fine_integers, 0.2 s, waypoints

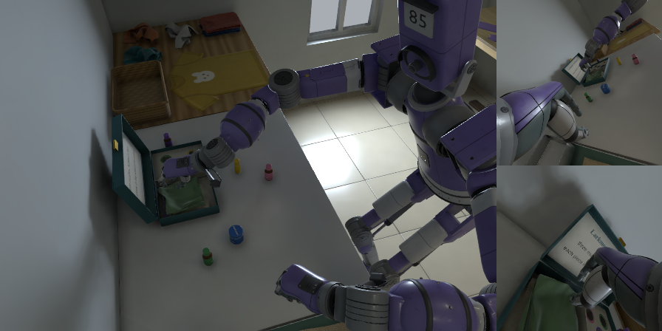R 776 -192 92, 29 -28 -91, 93 -15 34, 15, tips 15 26 124, 15 68 125, 7 43 74, -10 40 66. L 555 289 188, 15 -21 -97, -55 79 -26, 13, tips 15 -27 124, 15 -67 126, 6 -44 74, -10 -40 66. Base. Camera 711 624 971, -15 -68 -72, -96 27 -5
77558,-19235,9153,21172,17213,739,1518,1507,2552,12440,1549,6821,12503,652,4318,7408,-1012,3998,6563,55479,28910,18784,-9117,29000,-3850,1342,1490,-2672,12448,1537,-6665,12565,641,-4362,7428,-981,-4038,6606,0,0,0

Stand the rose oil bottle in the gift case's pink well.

74777,-19237,13667,20826,19273,732,1589,1537,2550,12410,1529,6886,12505,646,4310,7409,-1014,3997,6573,55460,28907,18853,-8992,29044,-3715,1360,1513,-2652,12384,1464,-6837,12520,634,-4354,7348,-984,-3962,6571,50,-1,0
